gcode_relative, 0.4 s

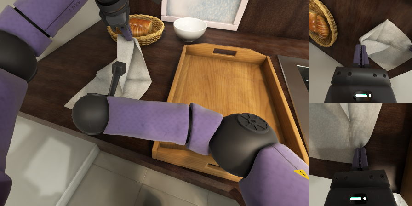R 353 202 16, 62 17 -76, 26 -96 1, 2. L 514 243 152, 44 -2 -90, -87 -28 -42, 2. Camera 131 28 350, 62 22 -75, 34 -94 0

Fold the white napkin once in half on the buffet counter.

T1 G91 G1 X-1.4 Y2.6 Z0.9 A0.0 B0.0 C0.0 S1.2
T2 G91 G1 X0.0 Y0.0 Z0.0 A0.0 B0.0 C0.0 S0.0
